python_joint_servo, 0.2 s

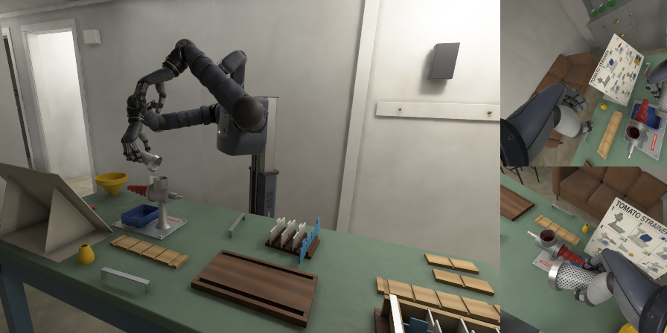R joints 78 12 -65 88 -103 86 -146, 496 80 255, -36 1 -93, 69 67 -26, 40, tips 15 23 124, 20 81 129, 4 75 126, -12 79 122, -27 88 110. L joints 101 61 -56 117 78 -104 52, 479 280 447, 8 2 -100, -100 -6 -8, 26, tips 15 -26 124, 21 -68 126, 4 -67 125, -12 -68 121, -28 -70 109. Torso joints 708. Base. Camera 573 1182 487, -44 -86 -25, -89 45 3
right.servo_j([1.368, 0.202, -1.139, 1.544, -1.795, 1.501, -2.544])
right.gripper.move(0.040)
right.move_thumb(0.015, 0.023, 0.124)
right.move_index(0.020, 0.081, 0.129)
right.move_middle(0.004, 0.075, 0.126)
right.move_ring(-0.012, 0.079, 0.122)
right.move_little(-0.027, 0.088, 0.110)
left.servo_j([1.757, 1.064, -0.986, 2.040, 1.354, -1.815, 0.904])
left.gripper.move(0.026)
left.move_thumb(0.015, -0.026, 0.124)
left.move_index(0.021, -0.068, 0.126)
left.move_middle(0.004, -0.067, 0.125)
left.move_ring(-0.012, -0.068, 0.121)
left.move_little(-0.028, -0.070, 0.109)
torso.move(0.708)
base.move(0.000, 0.000, 0.000)

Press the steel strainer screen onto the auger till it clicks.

right.servo_j([1.370, 0.203, -1.139, 1.553, -1.796, 1.504, -2.537])
right.gripper.move(0.025)
right.move_thumb(0.013, 0.047, 0.118)
right.move_index(0.020, 0.083, 0.128)
right.move_middle(0.005, 0.054, 0.118)
right.move_ring(-0.012, 0.080, 0.122)
right.move_little(-0.028, 0.089, 0.110)
left.servo_j([1.760, 1.069, -0.982, 2.047, 1.358, -1.817, 0.907])
left.move_middle(0.004, -0.067, 0.126)
base.move(0.043, -0.002, -0.101)
